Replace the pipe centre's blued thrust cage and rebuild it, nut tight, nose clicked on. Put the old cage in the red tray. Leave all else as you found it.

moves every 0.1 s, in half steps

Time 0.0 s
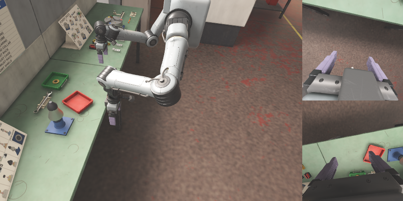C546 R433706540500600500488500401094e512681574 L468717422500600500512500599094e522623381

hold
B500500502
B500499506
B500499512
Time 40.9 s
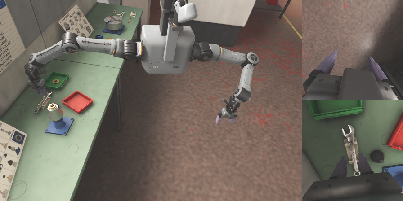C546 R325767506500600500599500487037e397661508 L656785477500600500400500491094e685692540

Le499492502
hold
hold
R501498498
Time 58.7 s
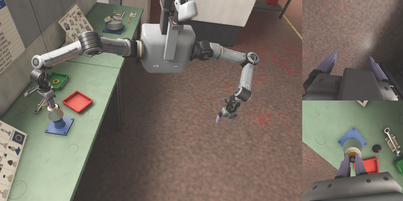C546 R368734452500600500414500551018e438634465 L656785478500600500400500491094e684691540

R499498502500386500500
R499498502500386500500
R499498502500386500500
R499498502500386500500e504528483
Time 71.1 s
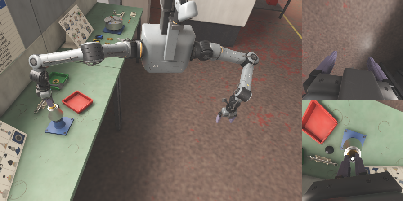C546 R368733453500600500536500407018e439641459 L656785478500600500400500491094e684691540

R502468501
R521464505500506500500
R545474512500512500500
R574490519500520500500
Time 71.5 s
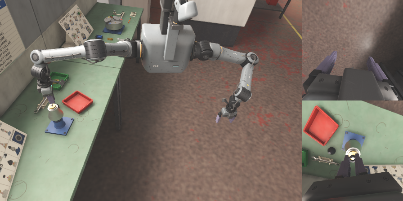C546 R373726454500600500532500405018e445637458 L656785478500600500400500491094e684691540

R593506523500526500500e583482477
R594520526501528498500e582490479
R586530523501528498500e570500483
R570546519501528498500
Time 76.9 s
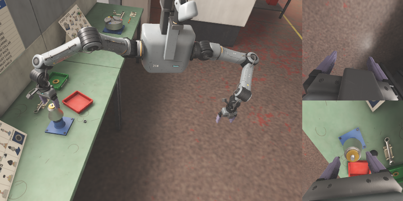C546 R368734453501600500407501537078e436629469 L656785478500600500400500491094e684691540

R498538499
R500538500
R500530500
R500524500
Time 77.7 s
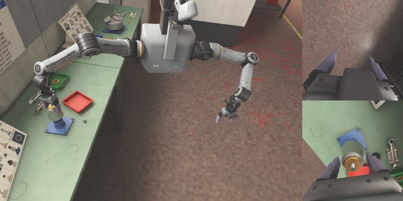C546 R368744452500600500407500537078e434635466 L656785478500600500400500491094e684691540

R500500500500500500460
R500500500500502500460
R500500500500500500460
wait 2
R500500500500500500460
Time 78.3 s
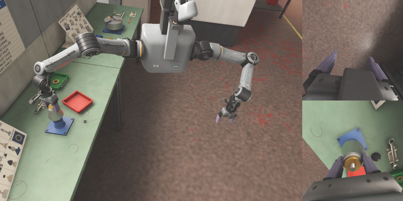C546 R368744452501600500407501537056e434635466 L656785478500600500400500491094e684691540

R500500500502502501460
R500500500500502500490
R500500500500500500490
R500500500500500500490
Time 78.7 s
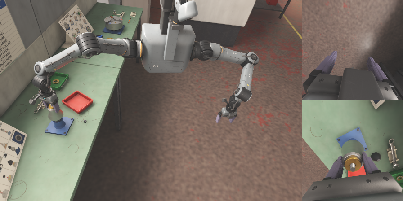C546 R368744452500600500407500538056e434635466 L656785478500600500400500491094e684691540

hold
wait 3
R500484500
R500466500
R498440499
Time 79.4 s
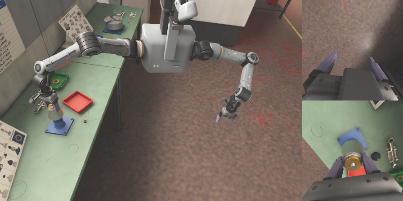C546 R368742452500600500407500538056e434634467 L656785478500600500400500491094e684691540

R498420499
R498400499
R498398499
R498406496e520456528
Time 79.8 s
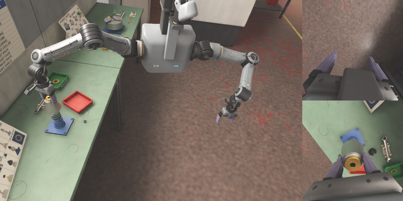C546 R369724453501600500407501538056e439625471 L656785478500600500400500491094e684691540

R504416491e522460525
R525438481499496502500e534468511
R548462470499494502500e548474497
R572486459500494500500e559482485
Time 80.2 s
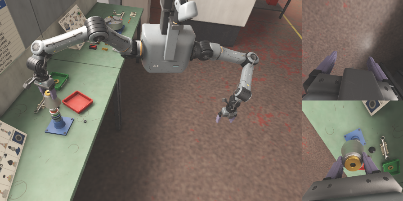C546 R374712449500600500407500536056e446618473 L656785478500600500400500491094e684691540

R582498452500494500500e565488479
R578512454500492500500e559496477
R569524460500492500500e549502478
R556540468500492500500e536512476
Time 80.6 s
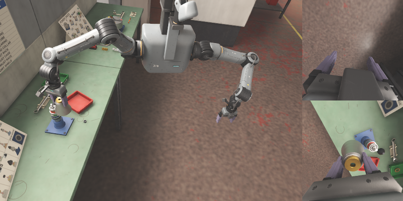C546 R392717440500600500405500531056e459618468 L656785478500600500400500491094e684691540

R544552474500492500500e524522473
R531568483500492500500e510534468
R521580488500494500500e499542466
R516588491502494501500e490550464
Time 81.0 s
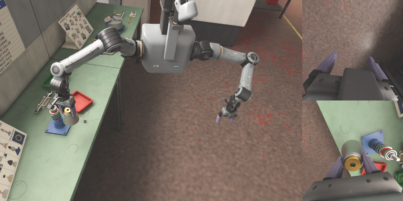C546 R400734435500600500403500525056e462625460 L656785478500600500400500491094e684691540

R513590492502492501500e487554467
R510592492500492500500e483558469
R510588492500494500500e483558471
R509572494500494500500e486550478
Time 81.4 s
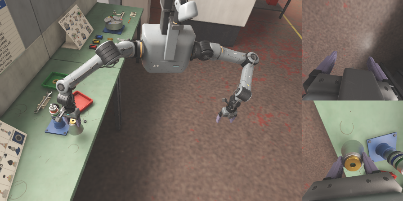C546 R403756434500600500402500520056e459639452 L656785478500600500400500491094e684691540

R506552495e489540485
R499524497500498500500e493520493
Re497504498
hold
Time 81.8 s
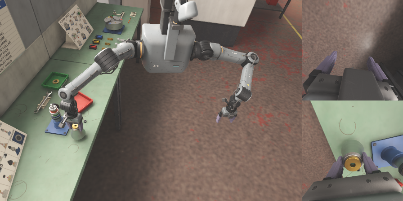C546 R404765433500600500402500517056e458644450 L656785478500600500400500491094e684691540

hold
hold
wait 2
R496488495
hold
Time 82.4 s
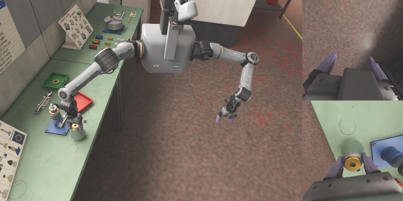C546 R404764433500600500402500517056e458644450 L656785478500600500400500491094e684691540

hold
hold
R497500501
R497510501
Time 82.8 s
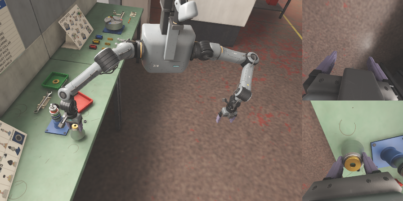C546 R404765433500600500402500517056e458645450 L656785478500600500400500491094e684691540

R498514499
R498512499
R497512501
R498510499
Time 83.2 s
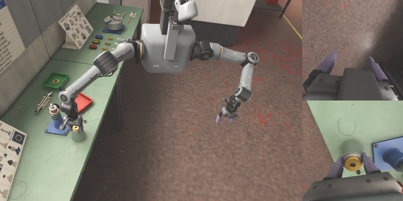C546 R404770433500600500402500517056e457648449 L656785478500600500400500491094e684691540

R498504499
hold
R498494499
hold
R498502499500500500517
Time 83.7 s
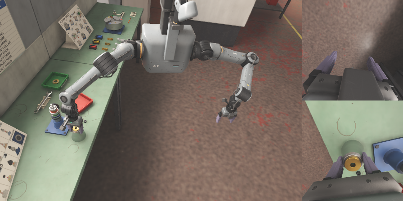C546 R403771433500600500402500517056e456649449 L656785478500600500400500491094e684691540

hold
hold
hold
hold
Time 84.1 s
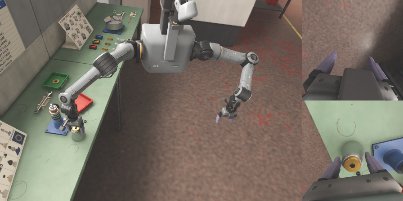C546 R403771433500600500402500517073e456650449 L656785478500600500400500491094e684691540

R502502501
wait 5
R502500501
hold
hold
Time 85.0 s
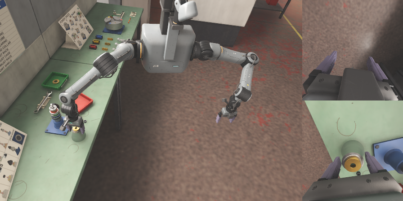C546 R404772433500600500402500517073e456650448 L656785478500600500400500491094e684691540

R500500500
hold
R500496500
R500470500
R500442500500500500497e511454515
R497418501e514440522
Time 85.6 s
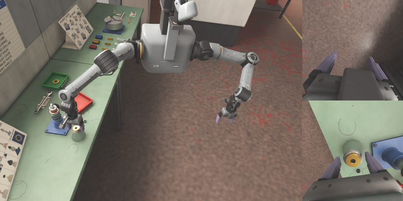C546 R404767433500600500402500517073e458645450 L656785478500600500400500491094e684691540

R492404504500502500500e516436526
R485400507500506500500e511436530
R480404511501510498500e506440533
R474410514503510499500e498448535
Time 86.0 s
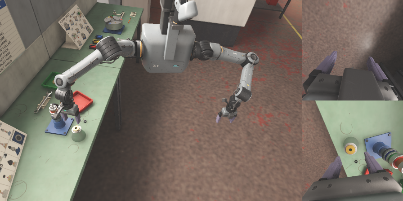C546 R401744435500600499402500522070e461631456 L656785478500600500400500491094e684691540

R466416518502510501500
R457432524500510500500
R445450530501510498500
R431468537501510498500
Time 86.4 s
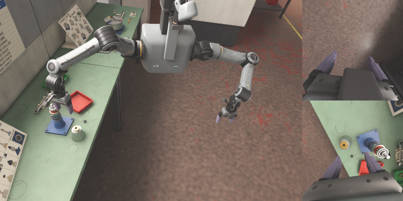C546 R391728440500600500404500529070e457623463 L656785478500600500400500491094e684691540

R422482543500510500500
R417492547500508500500
R419502544500508500500
R437530535500508500500
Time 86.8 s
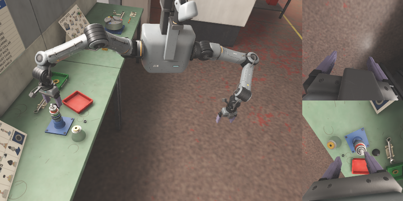C546 R374726450500600500407500536070e443625468 L656785478500600500400500491094e684691540

R461554522
R483564510
R494558501
R500534500
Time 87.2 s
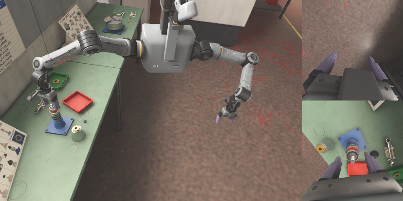C546 R368739452501600500407500537070e435633467 L656785478500600500400500491094e684691540

R500510500
hold
hold
R501518498
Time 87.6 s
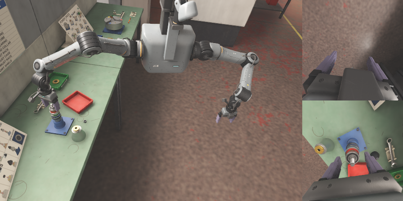C546 R368740452500600500407500537070e435634466 L656785478500600500400500491094e684691540

R501536498
R502538501e491516496
R499528502
R500522500
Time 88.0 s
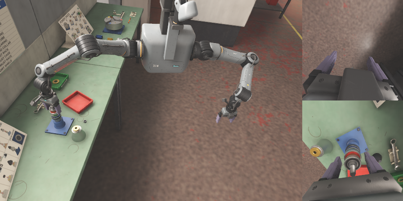C546 R368748452500600500407500537070e433637465 L656785478500600500400500491094e684691540

R500518500
R500512500
R500504500
hold
R500498500500500500460
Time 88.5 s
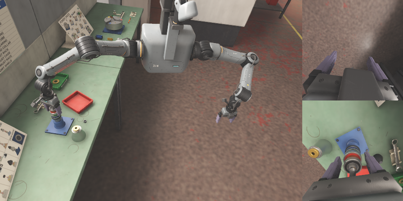C546 R368750452500600500407500537070e433639465 L656785478500600500400500491094e684691540

R500500500500500500460
R500500500500500500460
hold
R500500500500500500460
R500500500500500500460
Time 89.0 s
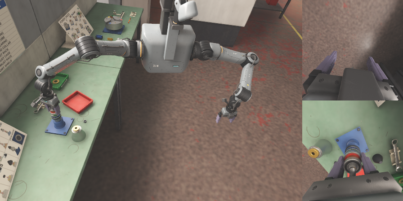C546 R368750453500600500407500537050e433639465 L656785478500600500400500491094e684691540

R500500500500500500490
R500500500500500500490
R500500500500500500490
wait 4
R500484500
R500466500
R500444500
